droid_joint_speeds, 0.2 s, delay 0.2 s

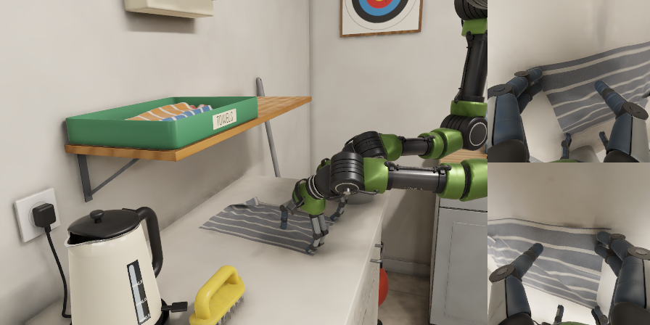R joints -48 0 95 -49 -61 -118, 472 59 32, 32 -2 -95, -95 5 -32, 80, tips 0 -49 145, 12 49 146, -12 47 147. L joints 18 -16 111 43 -51 127, 472 259 33, 30 -11 -95, 89 -33 32, 80, tips 0 49 146, 12 -47 147, -12 -48 147. Torso joints 760. Base. Camera 162 1137 482, 44 -86 -26, -89 -45 -5

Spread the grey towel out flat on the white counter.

[-0.11, -0.08, 0.13, 0.12, -0.20, -0.05, 0.35, 0.000, 0.000, 0.000, 0.000, 0.000, 0.000, 0.000, 0.000, 0.000, 0.00, -0.16, 0.15, -0.20, -0.02, 0.18, 0.34, 0.000, 0.000, 0.000, 0.000, 0.000, 0.000, 0.000, 0.000, 0.000, 0.000, 0.000, 0.000, 0.00]
